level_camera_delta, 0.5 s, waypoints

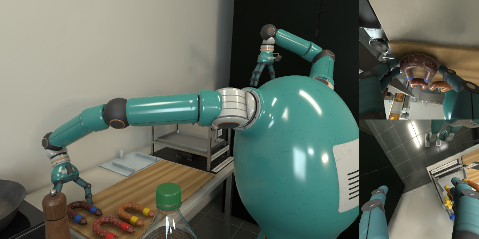R 417 102 1244, 0 100 0, -83 0 -55, 126, tips 0 -75 146, 12 74 147, -12 74 147. L -335 474 737, 43 81 -40, 59 9 80, 81, tips 0 49 145, 12 -49 147, -12 -48 146. Base. Camera 504, 0 23 97, 100 -1 0

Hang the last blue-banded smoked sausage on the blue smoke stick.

R500500500i500500500m500500500 L500500500500500500478t500497500i500507500m500507500
